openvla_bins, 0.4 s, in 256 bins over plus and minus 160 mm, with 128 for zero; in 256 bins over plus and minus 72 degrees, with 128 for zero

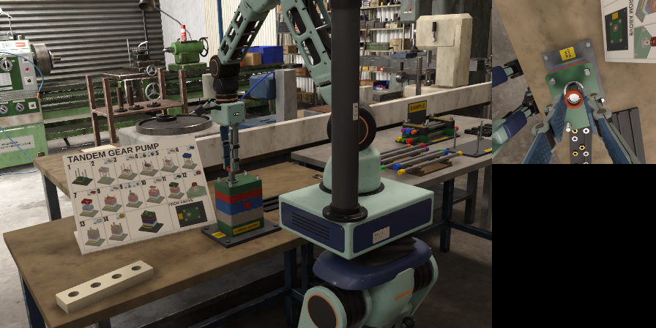R -44 -2 1418, 5 96 28, -55 -21 81, 27. Base. Camera 608, -5 -96 -27

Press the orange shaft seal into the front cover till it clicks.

128 131 129 128 128 128 45 128 128 128
